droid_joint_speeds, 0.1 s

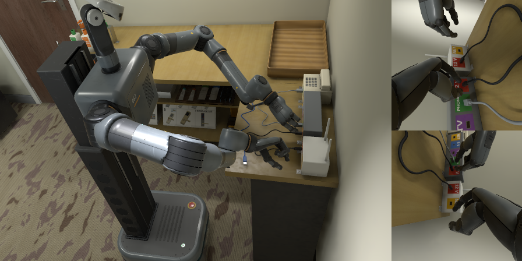R joints 91 44 -123 108 -1 -60 80, 611 -46 76, 63 -38 -68, 64 75 17, 15, tips 17 24 123, 25 68 125, 6 44 75, -13 40 67. L joints 48 64 -74 101 7 -16 21, 659 146 70, 67 11 -73, -32 94 -14, 4, tips 16 -33 123, 25 -61 125, 6 -45 64, -14 -43 58. Torso joints 634. Base. Camera 559 -811 1002, -22 68 -70, 97 18 -14

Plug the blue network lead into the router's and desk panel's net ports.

[0.09, -0.34, 0.09, 0.15, 0.65, -0.75, 0.14, 0.84, 0.000, 0.000, 0.000, 0.000, 0.000, 0.000, 0.000, 0.000, 0.000, 0.000, 0.000, 0.000, -0.51, 0.28, 0.43, 0.50, -0.35, -0.74, 0.48, 0.86, 0.000, 0.000, 0.000, 0.000, 0.000, 0.000, 0.000, 0.000, 0.023, 0.000, 0.012, 0.022, -0.016, 0.000, 0.000, 0.00]
